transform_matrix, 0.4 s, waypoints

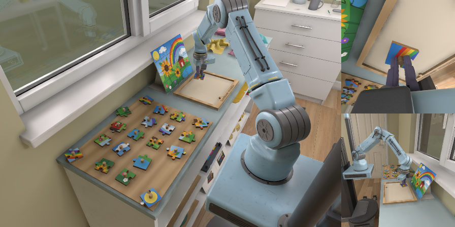R 505 -407 881, -1 0 -100, -66 -75 0, 10. Base. Camera 72 604 1504, 40 -67 -63, -86 -51 0
matrix: 0.754 -0.657 -0.007 0.505 -0.657 -0.754 0.002 -0.407 -0.007 0.003 -1.000 0.881; gripper: 0.010
base: 0.000 0.000 0.000

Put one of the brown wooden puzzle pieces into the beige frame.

matrix: 0.577 -0.817 -0.005 0.527 -0.817 -0.577 -0.002 -0.495 -0.001 0.006 -1.000 0.878; gripper: 0.007
